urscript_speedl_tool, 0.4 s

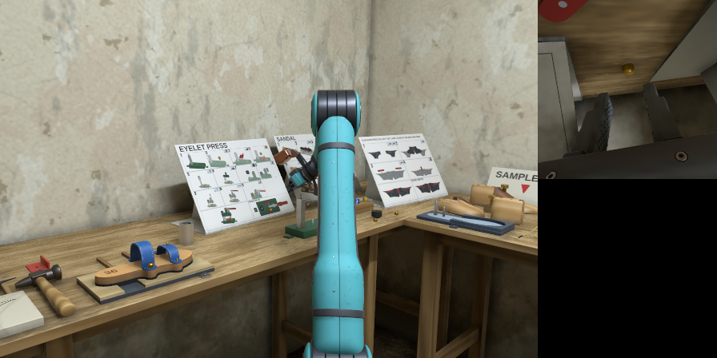R 57 341 1683, -68 64 35, -46 0 -89, 33. Camera 386, 0 17 99, 100 0 0

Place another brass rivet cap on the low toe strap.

speedl(in_tool([0.014, 0.003, 0.056, 0.00, 0.00, 0.00]), a=5)
rq_move(179)
